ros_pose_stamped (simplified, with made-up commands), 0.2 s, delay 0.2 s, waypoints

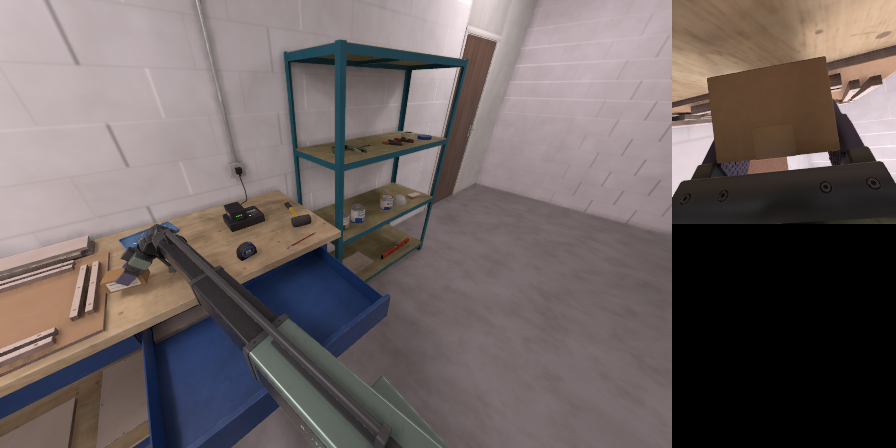R 930 294 975, 19 74 -65, -97 25 0, 66. Base. Camera 25 112 1527, 65 -55 -52, -65 -76 0
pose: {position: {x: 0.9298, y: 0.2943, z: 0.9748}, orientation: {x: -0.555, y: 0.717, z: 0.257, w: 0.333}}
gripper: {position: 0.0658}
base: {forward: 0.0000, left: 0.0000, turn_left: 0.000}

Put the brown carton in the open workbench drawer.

pose: {position: {x: 0.9173, y: 0.2824, z: 0.9756}, orientation: {x: -0.555, y: 0.717, z: 0.258, w: 0.334}}
gripper: {position: 0.0611}
